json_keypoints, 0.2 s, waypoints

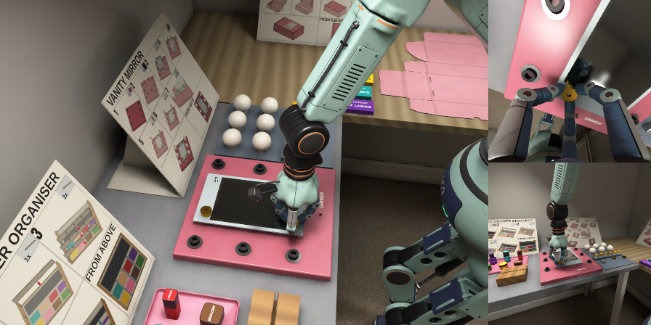R 410 158 54, 0 0 -100, -3 -100 0, 19, tips 0 -18 146, 14 9 146, -15 9 146. Base. Camera 407 822 841, 12 -72 -68, -99 -17 1
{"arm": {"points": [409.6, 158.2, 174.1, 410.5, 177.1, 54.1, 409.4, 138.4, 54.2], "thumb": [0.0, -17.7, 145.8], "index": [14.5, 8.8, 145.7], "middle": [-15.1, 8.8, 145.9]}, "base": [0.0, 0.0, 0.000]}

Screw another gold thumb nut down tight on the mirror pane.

{"arm": {"points": [409.2, 158.7, 175.1, 415.3, 169.1, 55.1, 404.4, 147.5, 55.1], "thumb": [0.0, -3.7, 138.7], "index": [-1.6, -1.6, 136.2], "middle": [1.0, -3.6, 135.4]}}
